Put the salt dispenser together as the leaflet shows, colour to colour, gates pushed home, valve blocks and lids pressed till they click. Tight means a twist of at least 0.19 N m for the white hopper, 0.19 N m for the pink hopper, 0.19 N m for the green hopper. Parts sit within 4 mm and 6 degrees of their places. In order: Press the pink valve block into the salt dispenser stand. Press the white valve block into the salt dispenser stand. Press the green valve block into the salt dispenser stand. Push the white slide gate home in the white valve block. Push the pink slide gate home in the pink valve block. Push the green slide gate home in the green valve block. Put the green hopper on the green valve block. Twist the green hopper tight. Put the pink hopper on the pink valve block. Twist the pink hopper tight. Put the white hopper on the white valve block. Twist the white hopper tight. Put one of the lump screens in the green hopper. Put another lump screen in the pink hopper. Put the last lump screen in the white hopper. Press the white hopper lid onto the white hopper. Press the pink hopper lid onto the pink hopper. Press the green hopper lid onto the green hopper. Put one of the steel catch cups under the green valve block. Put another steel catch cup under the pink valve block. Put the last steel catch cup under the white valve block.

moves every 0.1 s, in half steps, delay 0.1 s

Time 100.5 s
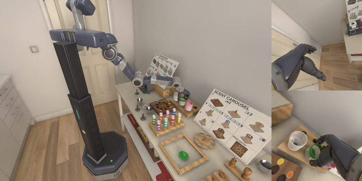C531 R597674501500600500591500541062t515508625i524586626m506585625r490540566l479540560e498618492 L375583627500600500441500420096t515512623i521394624m504394625r487393622l472396602e314593592

Rt500504500i500497500m500495500
Rt500504500i500497500m500495500
Ri500496500m500495500
Rt500499500m500500499
Ri500496500m500501500
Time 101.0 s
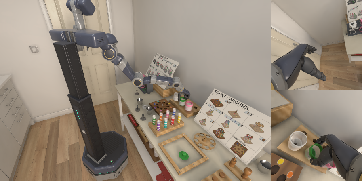C531 R597674501500600500591500541055t515511625i524581626m506580626r490540566l479540560e498618492 L375583627500600500441500420096t515512623i521394624m504394625r487393622l472396602e314593592

Ri500495500
Ri500499500
Rt500508499i500497499m500496499r500500499l500500499
Rt501517498i499493499m500492498r500500497l500500497
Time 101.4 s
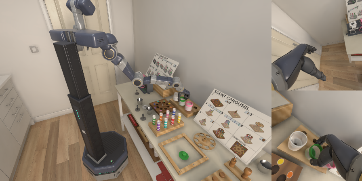C531 R597674501500600500591500541055t515510625i524579626m506581626r490540566l479540560e498618492 L375583627500600500441500420096t515512623i521394624m504394625r487393622l472396602e314593592

R500496498t501523496i499489498m500489497
R500482498t501521497i499489498m500490498r500500497l501500497
R498462500t501522497i499487498m500488498r500500497
R495442503r500500497l501501498
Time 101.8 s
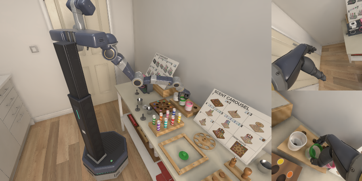C531 R597672501500600500591500541051t515513624i524579625m506579625r490540563l479540556e498618492 L375583627500600500441500420096t515512623i521394624m504394625r487393622l472396602e314593592

R491426506500496500500r500500497l500500498
R488410511500490500500r500500497l500500498
R481400517502484500500e507494496
R472412527502478500500t502523496r500501498l500501498
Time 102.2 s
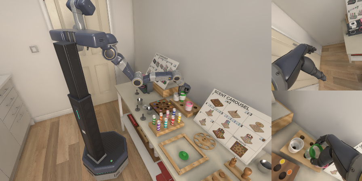C531 R595655503500600500589500546051t515512624i524578625m507579625r490540559l479540554e498618492 L375583627500600500441500420096t515512623i521394624m504394625r487393622l472396602e314593592

R463434536500472500500
R459462543500466502500
R456484546500462502500r499501499l500501499
R456494548500460500500
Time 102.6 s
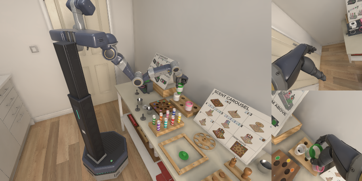C531 R587643511500600500577500564051t515513624i524578625m507579625r490541557l479541552e497618493 L375583627500600500441500420096t515512623i521394624m504394625r487393622l472396602e314593592

R456494548500462500500
R454494548500462502500r500501499
R454494548500462502500
R456492548500462500500
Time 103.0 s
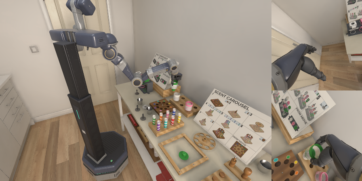C531 R577642522500600500554500584051t515513624i524578625m507579625r490542556l478542551e496619495 L375583627500600500441500420096t515512623i521394624m504394625r487393622l472396602e314593592

R456492548502462500500
R454494546502464501500
R454494546500464502500
R456492548500462500500
